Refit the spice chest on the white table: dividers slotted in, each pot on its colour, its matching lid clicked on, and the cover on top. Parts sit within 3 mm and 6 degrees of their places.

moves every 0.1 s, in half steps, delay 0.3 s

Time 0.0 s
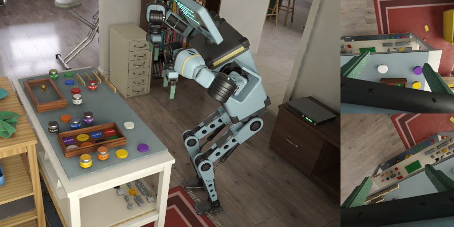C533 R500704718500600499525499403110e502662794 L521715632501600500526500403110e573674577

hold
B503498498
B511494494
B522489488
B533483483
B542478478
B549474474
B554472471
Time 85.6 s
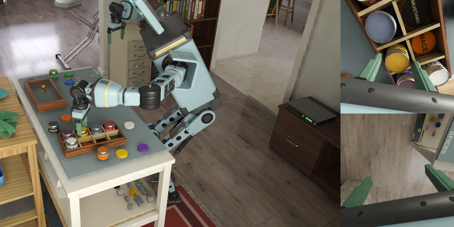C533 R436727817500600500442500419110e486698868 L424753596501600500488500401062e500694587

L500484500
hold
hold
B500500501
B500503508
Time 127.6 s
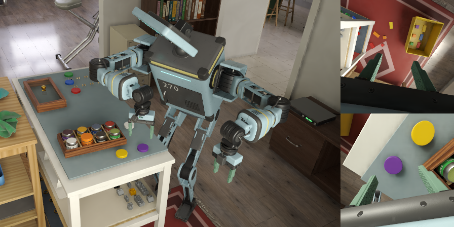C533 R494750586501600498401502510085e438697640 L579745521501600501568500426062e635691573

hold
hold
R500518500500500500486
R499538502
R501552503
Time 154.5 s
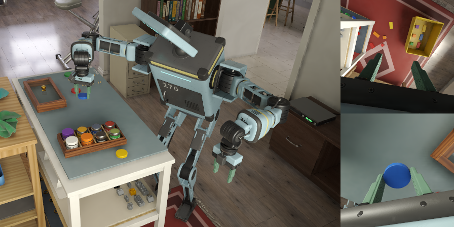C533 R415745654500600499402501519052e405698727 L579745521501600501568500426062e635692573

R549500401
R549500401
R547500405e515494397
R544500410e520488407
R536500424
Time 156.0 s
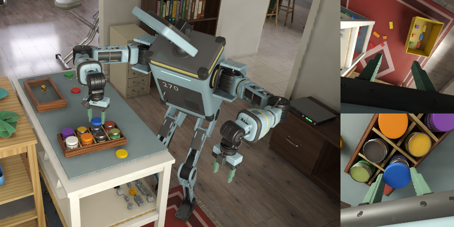C533 R439745604500600499402501519052e410695676 L579745521501600501568500426062e635691573

R499518502
R499522502
R499520502
R500516500
R500514500
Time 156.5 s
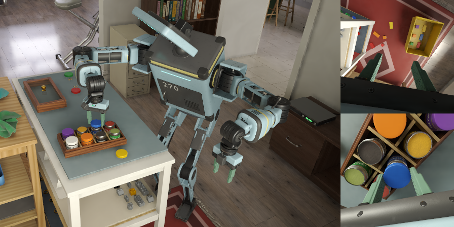C533 R438750605500600499402501519052e409698677 L579745521501600501568500426062e635691573

R500516500
R500518500
R500522500
R499530502
R499534502
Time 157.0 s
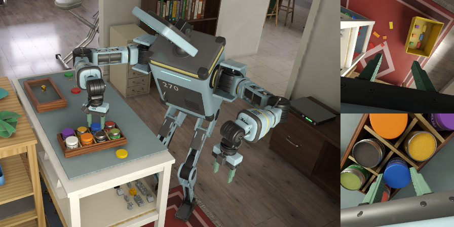C533 R438753605500600499402501519052e409699677 L579745521501600501568500426062e635691573

R499536502
R499532502
R499520502
R499508502
R499496502
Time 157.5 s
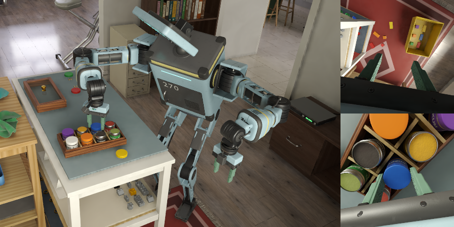C533 R438754605500600498402501519052e409700677 L579745521501600501568500426062e635691573

R499486502
R500484500
hold
hold
R500500500
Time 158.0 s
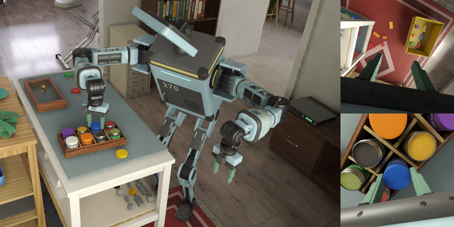C533 R438752605500600499402501519052e409699677 L579745521501600501568500426062e635691573

hold
R500504500
R500508500
R501512498
R501510498500500500513
R500506500
hold
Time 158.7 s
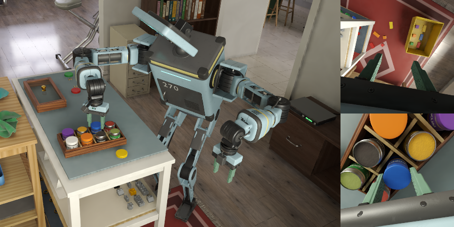C533 R438753605501600499402501519052e409700676 L579745521501600501568500426062e635691573

hold
hold
hold
R500480500
R504464498500500500520
R516460484
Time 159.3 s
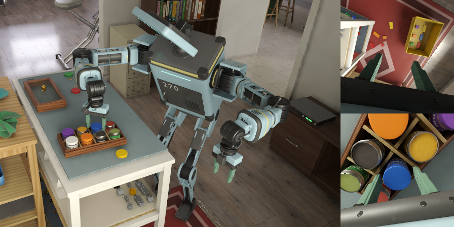C533 R438754605501600499402501519065e409700676 L579745521501600501568500426062e635691573

R533470468e517476464
R555482447e532484435
R573494432e544492422 Le497500501
R582500425
R581498423
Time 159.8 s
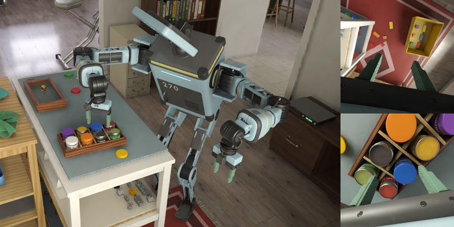C533 R445746598501600499402501519085e413695668 L579745521501600501568500426062e635692573

R578506428
R571506431
R555518447
R538528464
R520528482
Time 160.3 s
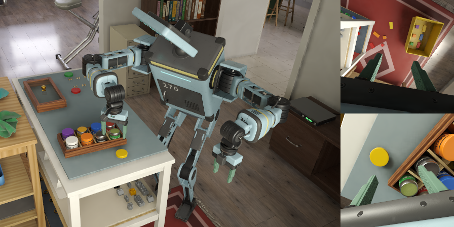C533 R466747578501600500402501519085e431695646 L579745521501600501568500426062e635691573

R509522493
R501512498
hold
hold
R500518500498500499486
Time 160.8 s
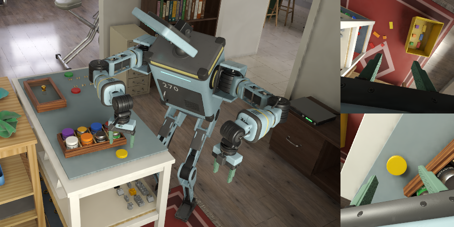C533 R472753573501600499402501519085e436699641 L579745521501600501568500426062e635691573

R502538501
R501552503
R502552501
R500542500
R500526500
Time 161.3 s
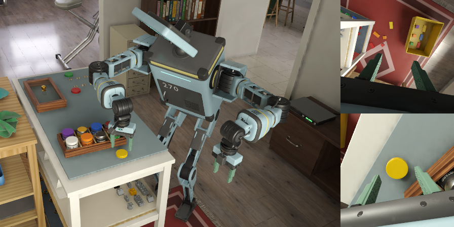C533 R472759573501600499402501519071e436702642 L579745521501600501568500426062e635691573

R500510500
hold
R500500500
R500500500500500500460
R500500500500500500460
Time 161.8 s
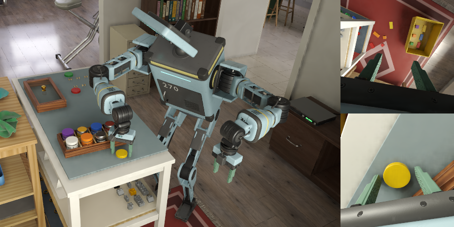C533 R472766573501600499402501520071e436706642 L579745521501600501568500426062e635691573

R500500500500500500460
R500500500500500500460
R500500500500500500490
R500500500500500500490
R500500500500500500490
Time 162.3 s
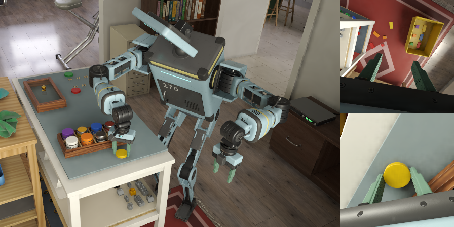C533 R472766573501600499402501520052e436706642 L579745521501600501568500426062e635691573

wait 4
R500482500
R497462501
R491434504
R478416510
R452424522
R427448536
R412474543
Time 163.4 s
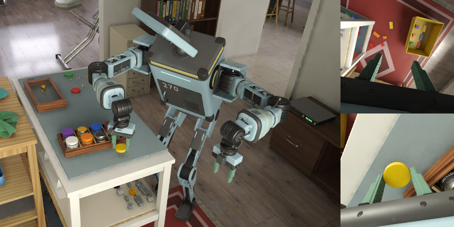C533 R469753574501600498402501519052e434699643 L579745521501600501568500426062e635691573

R405490546e445490561
R404500548
R405500546
R408502545502500501500
R415502540
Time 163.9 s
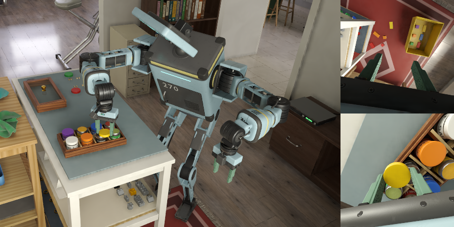C533 R446745585501600498402502519052e420695658 L579745521501600501568500426062e635691573

R431502533
R445500526
R464500518
R479500511
R491500504
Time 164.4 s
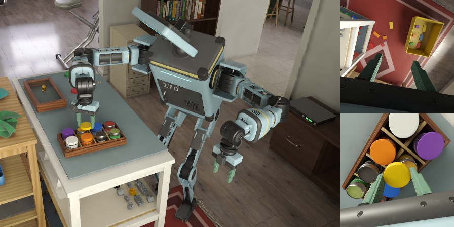C533 R426746595501600499402501519052e412696671 L579745521501600501568500426062e635691573

hold
hold
hold
hold
hold
R502504501
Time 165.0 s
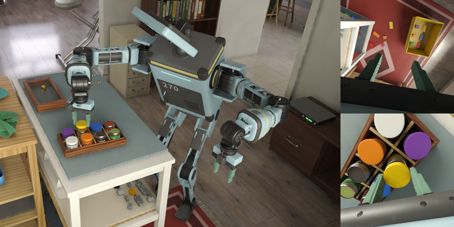C533 R423746597501600499402501519052e411696673 L579745521501600501568500426062e635691573

R502510501
R502514501
R501514498501500498500
R500516500
R500516500
R500514500
R500514500
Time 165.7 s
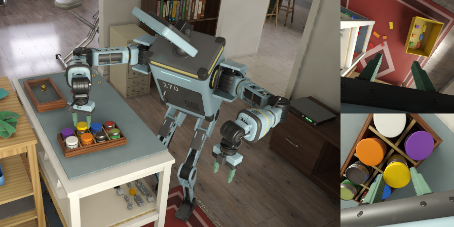C533 R423748597502600499402502519052e411698673 L579745521501600501568500426062e635691573

R500514500
R500516500
R500518500
R502522501
R502530501
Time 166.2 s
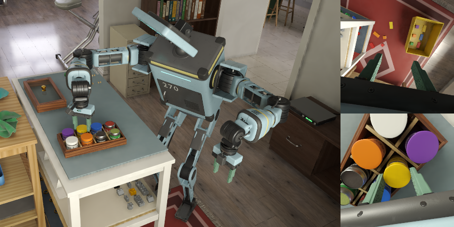C533 R423752597501600499402502519052e411700673 L579745521501600501568500426062e635691573

R501538503
hold
R501532503
R502512501
R500498500
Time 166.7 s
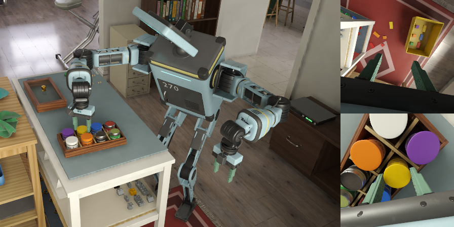C533 R423754597501600498402501520053e411701673 L579745521501600501568500426062e635691573

R500486500
R500476500e500482500
R502480501
hold
hold
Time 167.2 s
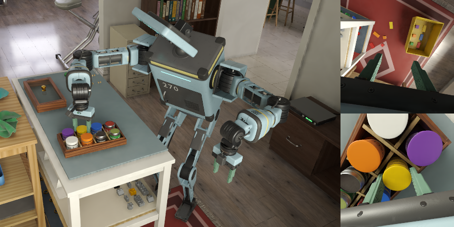C533 R423753597502600499402502519052e411699673 L579745521501600501568500426062e635691573

hold
R500506500
R500514500
R499518502
R499516502500500500513
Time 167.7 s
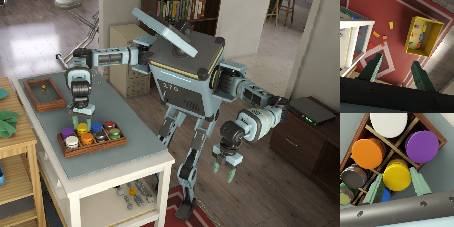C533 R423752597502600499402502519052e411699673 L579745521501600501568500426062e635691573

R500510500
hold
hold
hold
hold
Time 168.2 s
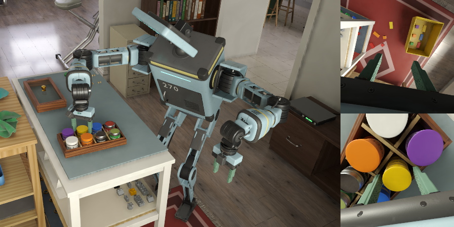C533 R423755597502600499402502519065e411700673 L579745521501600501568500426062e635692573

R500488500
R500474500
R498456499
R498446499
R500452500
R500466500
R500484500
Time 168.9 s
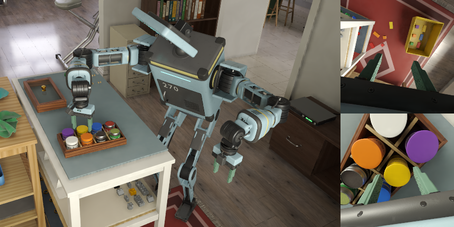C533 R423748597502600499402502519065e411697673 L579745521501600501568500426062e635692573

hold
hold
B500499500
B497496500
B493489500
B489482500
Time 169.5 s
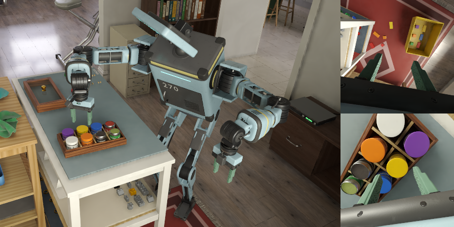C533 R423742597502600499402502519065e411695673 L579745521501600501568500426062e635692573

B485475501
B482471501
B480468501
B480468501
B481470501
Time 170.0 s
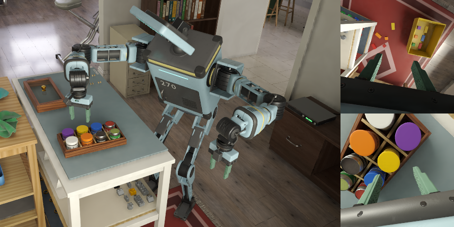C533 R418743606502600499402502519065e405695683 L574745530501600501568500427062e629692584

B483474501
B487479501
B491485500
B496493500
hold
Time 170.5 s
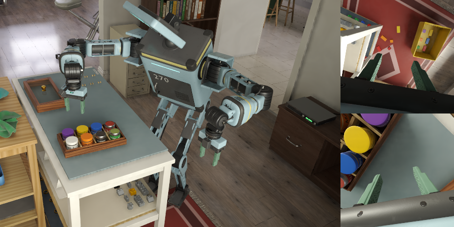C533 R409743622502600499402502519065e396695699 L566745547501600501568500427062e621692600

hold
R496500514500500500520 B500500500
R488502539
R479504569
R474506589
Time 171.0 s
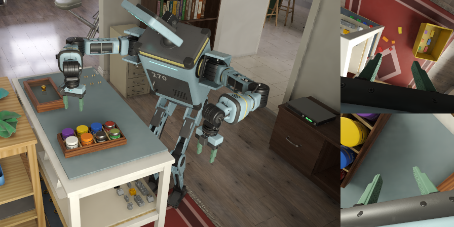C533 R408743624502600499402502519065e395695702 L565745549501600501568500427062e620692602

R471506599
R469504602
R469504602
R469506602
R470506601
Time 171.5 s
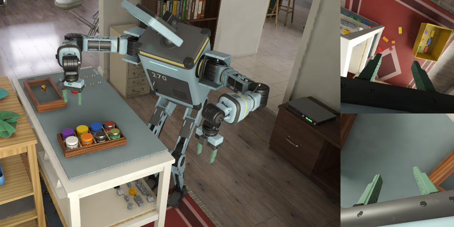C533 R401744646501600499402502519078e388697725 L564745549501600501568500427062e620692602

R471506602
R471506602
R469506602
R469504602
R469504602
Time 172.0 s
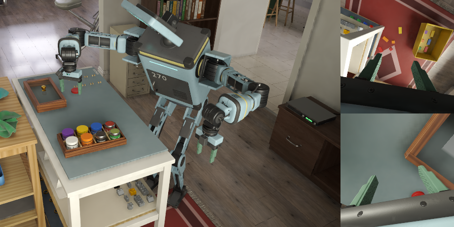C533 R393746674501600499402502519085e389699754 L564745549501600501568500427062e620692602

R469506602
R469506602e546506586
R470506601e549510581
R471506602e555510575
R470504604502500501500e556508569
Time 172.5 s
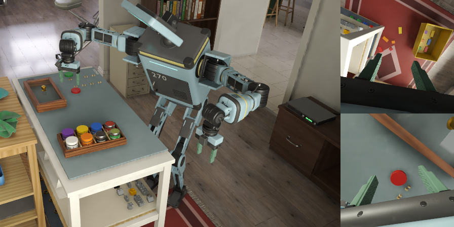C533 R385747703501600499402502519085e400700781 L564745549501600501568500427062e620692602

R470506604
R469506602
R469506602
R470504596e547504538
R472506588e539506528
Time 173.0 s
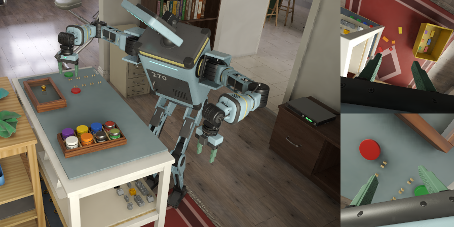C533 R377749730501600499402501519085e415701799 L564745549501600501568500427062e620691602

R479508574e532504521
R484510558e522502513
R490510536 Le498496499
R493510519e503500502
R496506507e500504500
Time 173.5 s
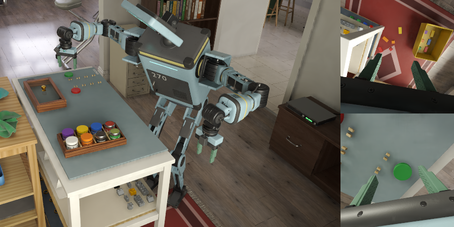C533 R370751754501600499402501519085e426702807 L564745549501600501568500427062e620692602

hold
hold
hold
hold
R503512499500500500486
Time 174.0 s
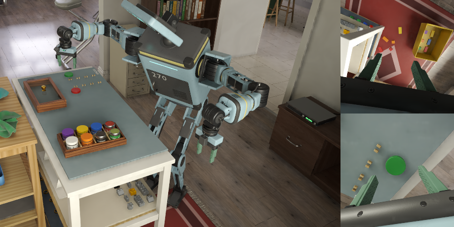C533 R368752758501600499402501519085e427702807 L564745549501600501568500427062e620691602

R503524499
R504538500
R504548500
R504546500501500498500e502512501
R502538501e500510500
R500526500
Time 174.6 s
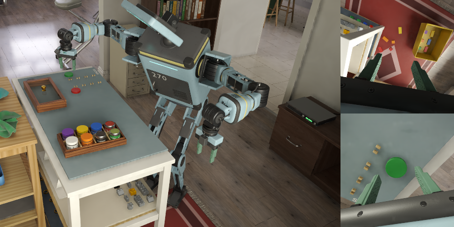C533 R369759758501600499402501519071e427703808 L564745549501600501568500427062e620691602

R500514500
R500506500
hold
hold
R500500500500500500460
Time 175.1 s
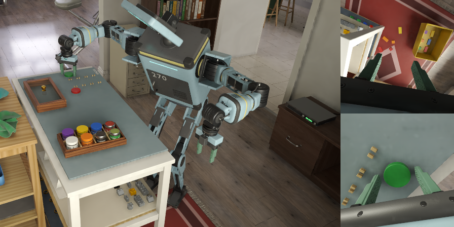C533 R369766758502600500402502519071e427704807 L564745549501600501568500427062e620691602

R500500500500500500460
R500500500500500500460
R500500500500500500460
R500500500500500500490
R500500500500500500490
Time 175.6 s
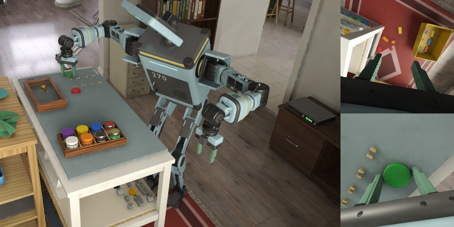C533 R369767758502600500402502519053e427704807 L564745549501600501568500427062e620691602

R500500500500500500490
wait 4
R500482500
R499460497
R505432491e500496500
R510414480e495498497
R524420456
R540442430500500500500
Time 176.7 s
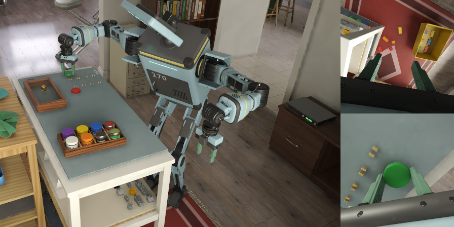C533 R369761757502600500402502519052e427703807 L564745549501600501568500427062e620691602

R548470412
R551492407e461498472
R552500405e455504466
R554500407e452498459
R554502407e447494452
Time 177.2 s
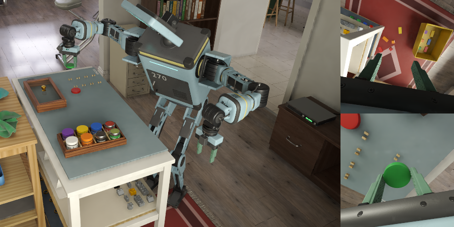C533 R379745741501600500402501519052e420701803 L564745549501600501568500427062e620691602

R555502405498500499500e444498445
R555500405
R554502407
R554502406
R554500406
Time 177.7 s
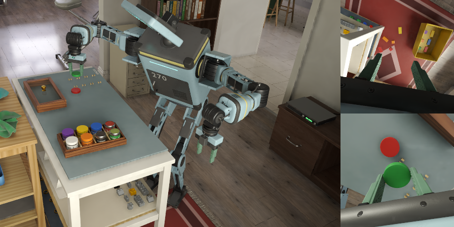C533 R393745715501600500402501519052e405700788 L564745549501600501568500427062e620691602

R554500406
R552500405
R552500405
R554500406e473492386
R554500406e484488383
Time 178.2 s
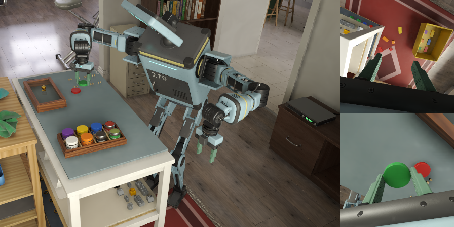C533 R408745690501600500402501519052e391699761 L564745549501600501568500427062e620691602

R554500406
R554502406
R554502406
R554500406
R554500406497500501500e526494394
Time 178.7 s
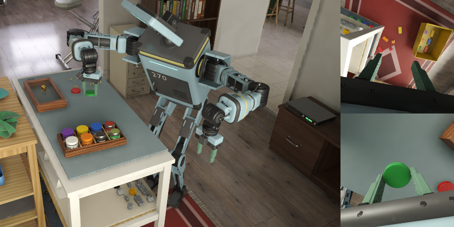C533 R423745664502600500402501519052e387698729 L564745549501600501568500427062e620691602

R554500406e533490399
R551500407
R551500407
R554500406
R554502406
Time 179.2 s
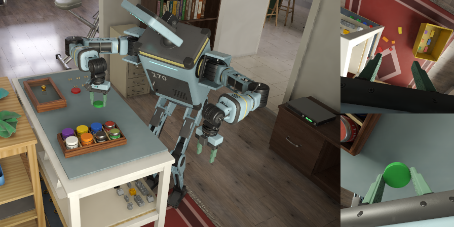C533 R437745639501600500402501519052e395696700 L564745549501600501568500427062e620691602

R553502408
R551500412
R547500418
R537500431
R528500447
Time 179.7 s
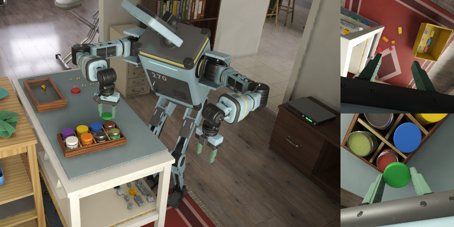C533 R452745613502600500402502519052e413697676 L564745549501600501568500427062e620691602

R519500465
R511500478
R504500489
hold
hold
